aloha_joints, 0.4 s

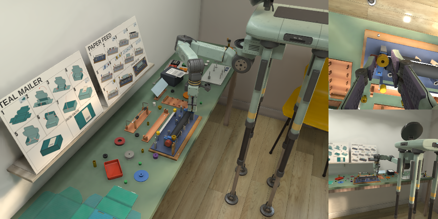R joints 1 96 -77 126 -78 97 -65, 396 336 889, 0 0 -100, -20 98 0, 29. Torso joints 620. Base. Camera -6 1540 1826, 34 -72 -61, -90 -43 0
[0.013, 1.671, -1.340, 2.206, -1.353, 1.692, -1.128, 0.24, 0.620, 0.000, 0.000, 0.000]

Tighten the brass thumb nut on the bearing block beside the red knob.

[0.004, 1.634, -1.323, 2.206, -1.370, 1.728, -1.764, 0.14, 0.621, 0.000, 0.000, 0.000]
